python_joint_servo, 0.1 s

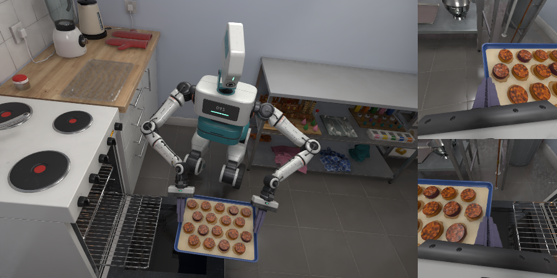R joints 65 23 -85 84 36 -54 66, 633 -32 474, 61 23 -76, 19 -97 -14, 3. L joints 45 68 -68 107 34 -45 72, 560 348 473, 67 -3 -74, 18 -96 20, 3. Torso joints 15. Base. Camera 1299 189 1669, -73 -15 -67, -28 95 10
right.servo_j([1.134, 0.398, -1.486, 1.460, 0.622, -0.942, 1.148])
right.gripper.move(0.003)
left.servo_j([0.782, 1.180, -1.186, 1.863, 0.597, -0.784, 1.252])
left.gripper.move(0.003)
torso.move(0.015)
base.move(0.000, 0.000, 0.000)

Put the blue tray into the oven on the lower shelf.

right.servo_j([1.055, 0.429, -1.510, 1.461, 0.530, -0.885, 1.185])
right.gripper.move(0.000)
left.servo_j([0.689, 1.133, -1.202, 1.844, 0.446, -0.748, 1.358])
left.gripper.move(0.000)
